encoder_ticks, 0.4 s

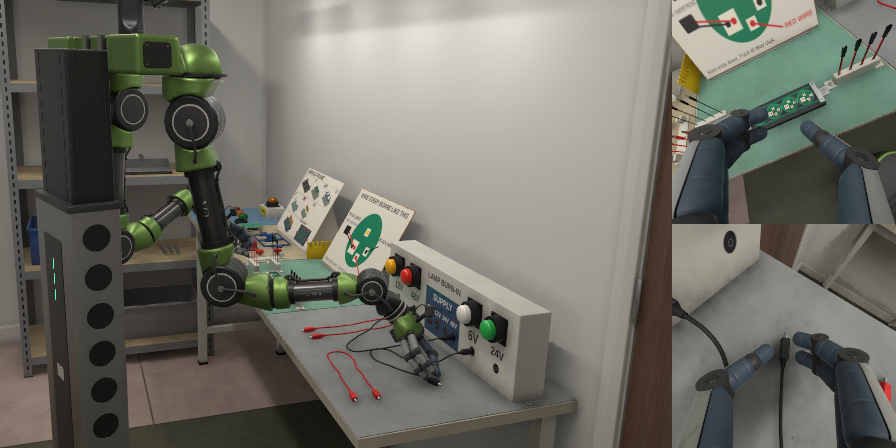R joints 40 4 92 -1 -50 104, 446 -637 27, -7 -76 -64, -93 -19 33, 22, tips 0 -20 145, 12 18 146, -12 19 146. L joints 17 -13 127 49 -111 27, 461 178 130, 69 -32 -65, -63 -70 -32, 35, tips 0 27 146, 12 -26 146, -12 -26 146. Torso joints 606. Base. Camera -643 -1603 692, 62 75 -22, 78 -63 3
2498,2090,3098,2042,1474,3233,22,0,-20,145,12,18,146,-12,19,146,2237,1900,3489,2608,786,2351,35,0,27,146,12,-26,146,-12,-26,146,606,0,0,2048

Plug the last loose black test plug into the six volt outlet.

2491,2102,3062,2007,1495,3281,13,0,-14,144,12,14,145,-12,15,146,2237,1900,3490,2607,787,2351,35,0,27,145,12,-26,146,-12,-26,146,606,0,0,2048
